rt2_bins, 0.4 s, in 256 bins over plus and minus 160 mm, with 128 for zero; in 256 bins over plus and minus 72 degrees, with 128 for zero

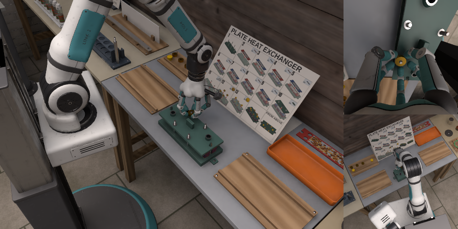R 477 -9 88, -9 -9 -99, -86 50 3, 34, tips 0 -25 146, 24 -7 146, 14 20 146, -15 20 146, -23 -7 146. Base. Camera 50 -701 886, 31 63 -71, 90 -43 2

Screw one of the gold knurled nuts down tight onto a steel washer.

0 128 127 124 132 130 163 217 128 132 128 125 129 128 126 125 128 131 125 128 133 129 128 128 128 128
